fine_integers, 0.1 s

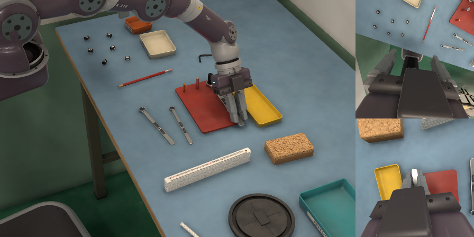R 573 -328 27, -5 -49 -87, -98 17 -4, 17. L 412 36 237, 0 0 -100, 0 -100 0, 94. Camera -221 -1220 1069, 42 62 -66, 83 -55 1
57287,-32775,2681,17408,-20958,5034,1656,41225,3551,23746,-31401,0,32,9400

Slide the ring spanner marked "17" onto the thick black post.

57225,-32765,2657,17411,-20973,5019,0,41222,3545,23745,-31406,2,15,9400
